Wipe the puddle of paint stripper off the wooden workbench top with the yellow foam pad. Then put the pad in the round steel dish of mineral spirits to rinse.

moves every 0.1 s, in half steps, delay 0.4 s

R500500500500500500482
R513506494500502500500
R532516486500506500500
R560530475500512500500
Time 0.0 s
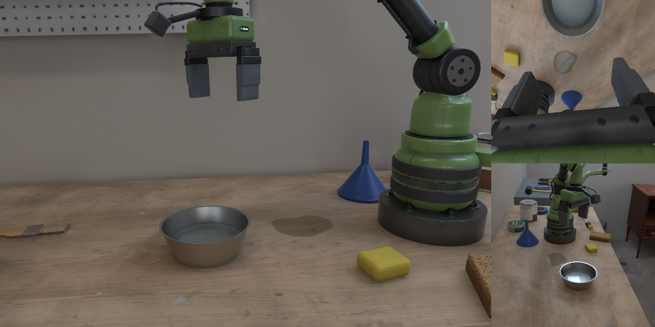C516 R494515398500600500425500566094

R587544463500520500500
R606554456500524500500
R615560452500526500500
R617564452500526500500
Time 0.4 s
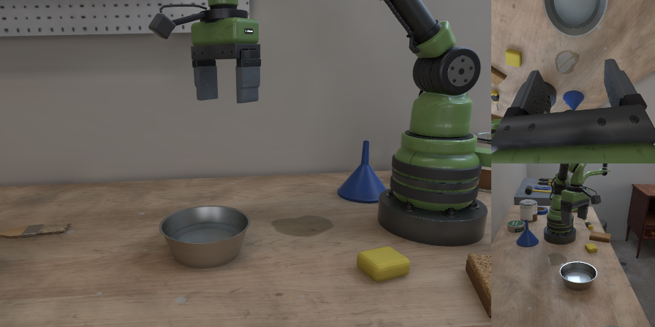C516 R497517396500600500426500568076

R617568452500528498500
R615570452500528498500
R614574454498528498500
R612578455498526498500
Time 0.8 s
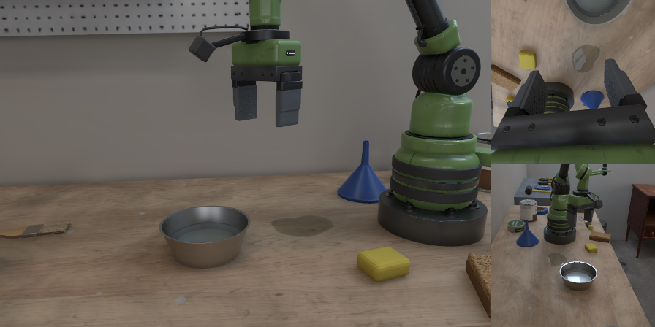C516 R513525390499600500435499576076

R610582457500526498500
R604588458500526498500
R597592462500528498500
R581588467500524498500
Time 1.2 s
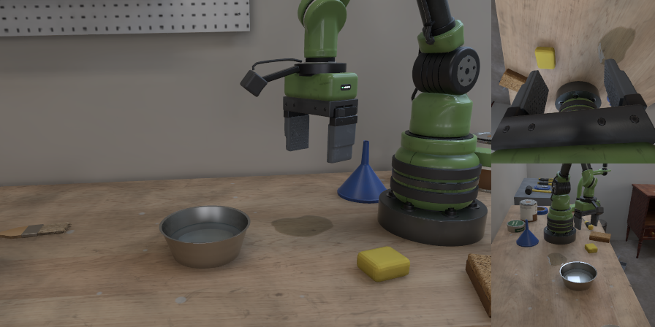C516 R531537382499600500447500585076

R563578476500520500500
R540556484500514500500
R521534492
hold
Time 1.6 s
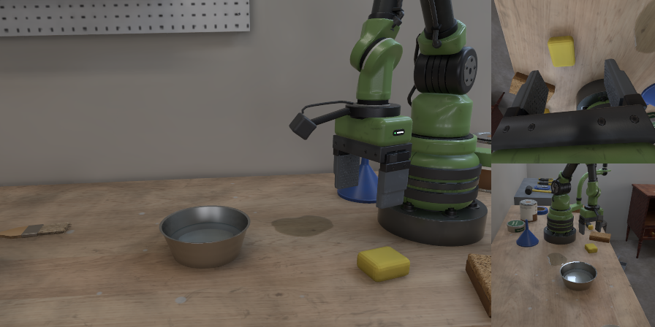C516 R547551375500600500460500592076

hold
hold
R500500498
hold
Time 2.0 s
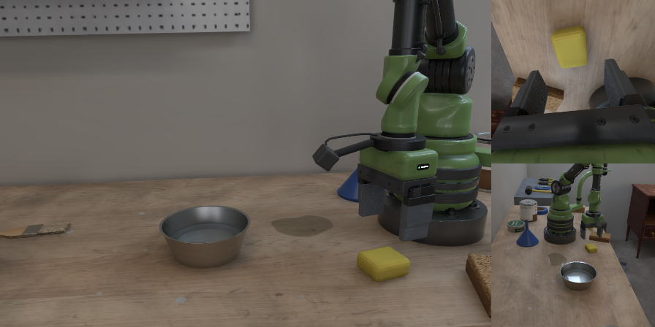C516 R553559373500600500467500595076

R495514497
R489534496
R487556494500502500500
R487568496
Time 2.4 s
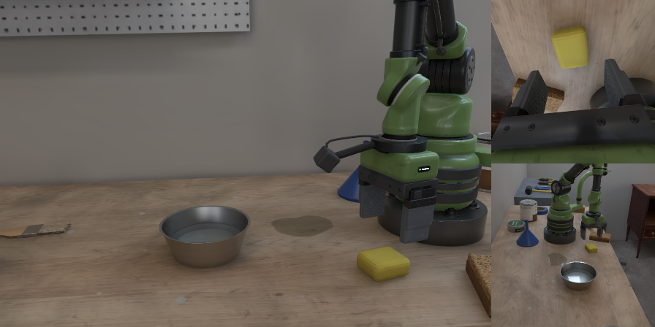C516 R554560373500600500468500595076

R491566496
R496554499
R498536500
R500520500
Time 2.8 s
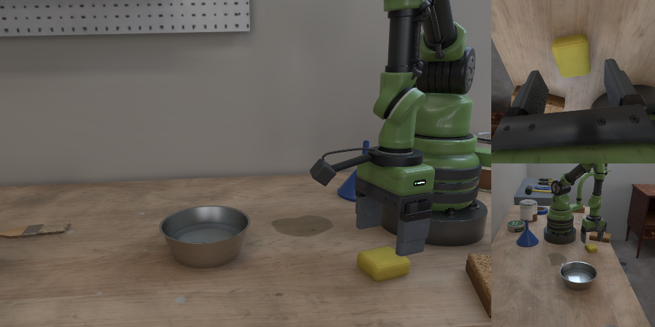C516 R552565372500600500468500595076

hold
hold
hold
R500500500500500500460
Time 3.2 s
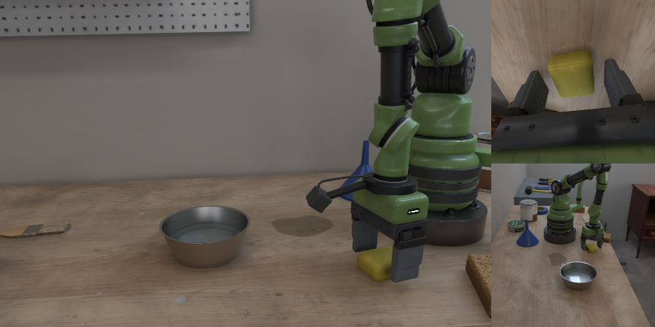C516 R551573372500600500468500595076

R500500500500500500460
R500500500500500500469
hold
hold
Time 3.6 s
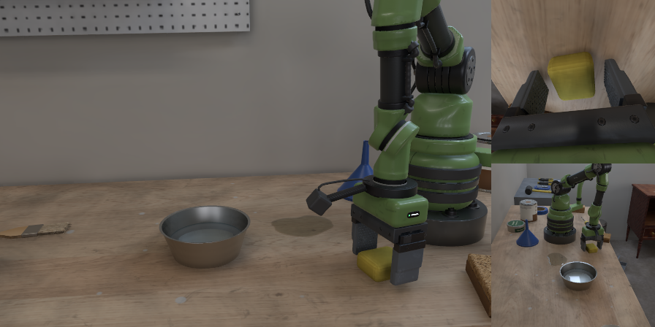C516 R551574372500600500468500595072

R497488507
R493470518
R479454539
R456448561500498500500
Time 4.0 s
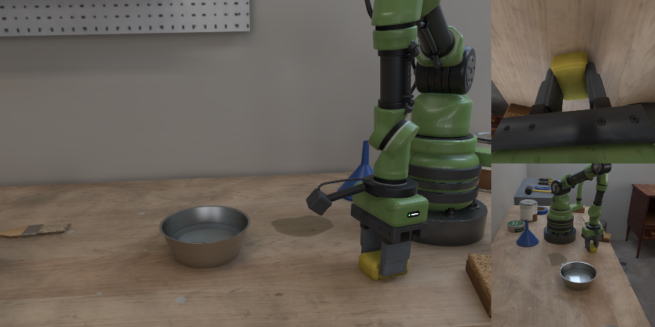C516 R551574372500600500468500595032

R441458586500496500500
R434472604500492500500
R444484616500490500500
R460494623500490500500
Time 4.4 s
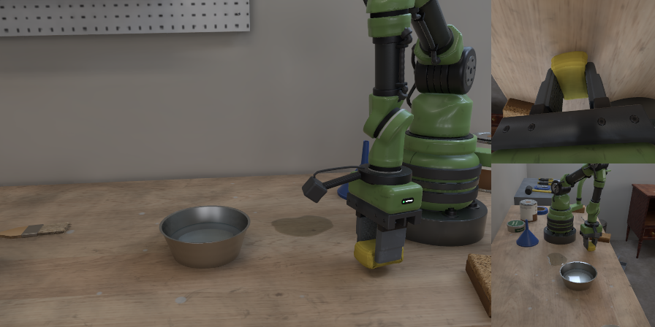C516 R549569375500600500468500595032

R477498616502490502500
R492500597502492502500
R498500567
R501500538
